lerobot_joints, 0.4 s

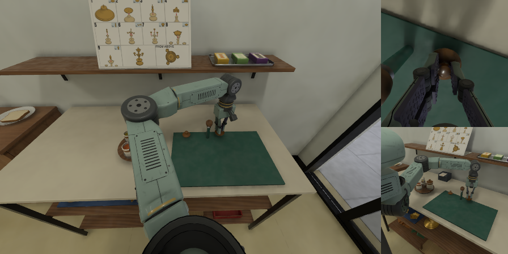R joints -33 102 90 92 78 89 98, 760 -123 68, 0 0 -100, 41 -91 0, 15. Torso joints 618. Base. Camera 239 5 553, 73 4 -68, 6 -100 0
{"j1.pos": -33.3, "j2.pos": 101.8, "j3.pos": 90.2, "j4.pos": 91.5, "j5.pos": 78.5, "j6.pos": 89.4, "j7.pos": 97.7, "grip.pos": 13, "t1.pos": 617.8, "forward.pos": 0.0, "left.pos": 0.0, "turn_left.pos": 0.0}

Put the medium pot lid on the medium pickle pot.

{"j1.pos": -33.2, "j2.pos": 103.5, "j3.pos": 88.5, "j4.pos": 90.6, "j5.pos": 76.7, "j6.pos": 91.3, "j7.pos": 98.1, "grip.pos": 0, "t1.pos": 617.9, "forward.pos": 0.0, "left.pos": 0.0, "turn_left.pos": 0.0}
